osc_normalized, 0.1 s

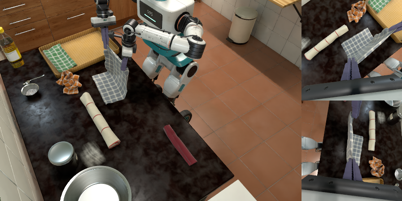R 426 -59 980, 21 29 -93, 97 -19 16, 2. L 455 151 981, 15 -16 -98, -60 -80 4, 2. Base. Camera 974 1015 1897, -41 -50 -77, -77 63 0

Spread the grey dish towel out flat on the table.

[-0.054, 0.008, -0.056, -0.003, 0.038, 0.016, 1.00, -0.053, 0.007, -0.056, 0.008, 0.038, -0.008, 1.00, 0.000, 0.000, 0.000]
